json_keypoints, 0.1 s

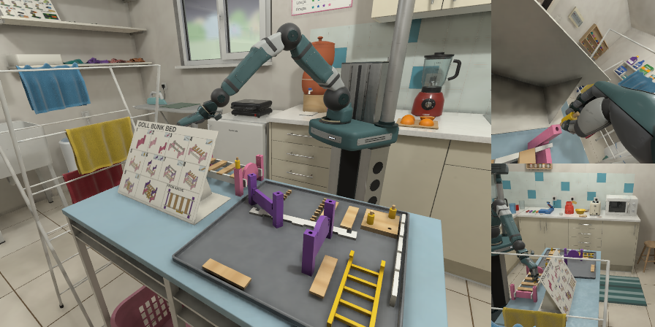R 736 -91 164, 25 -6 -97, 96 -12 26, 11, tips 15 34 125, 21 60 126, 4 59 126. Base. Camera 850 930 462, -32 -87 -37, -93 36 -4
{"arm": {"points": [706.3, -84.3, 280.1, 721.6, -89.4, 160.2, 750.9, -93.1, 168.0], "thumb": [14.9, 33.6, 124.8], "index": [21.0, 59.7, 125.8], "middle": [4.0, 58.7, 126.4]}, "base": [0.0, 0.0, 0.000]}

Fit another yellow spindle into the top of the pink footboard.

{"arm": {"points": [710.1, -90.2, 269.1, 730.4, -96.1, 150.6, 749.6, -98.8, 155.7], "thumb": [14.5, 43.7, 121.8], "index": [20.5, 53.9, 124.0], "middle": [4.4, 53.9, 124.5]}}
